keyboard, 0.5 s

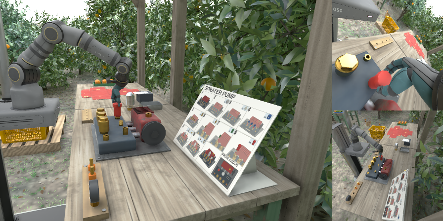R -243 273 1088, 5 99 -9, -50 11 86, 38, tips 12 13 104, 21 63 105, 6 63 105. Base. Camera 412, 1 27 96, 100 -3 0

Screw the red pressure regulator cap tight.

> e59 x15 thumb 2 0 -1
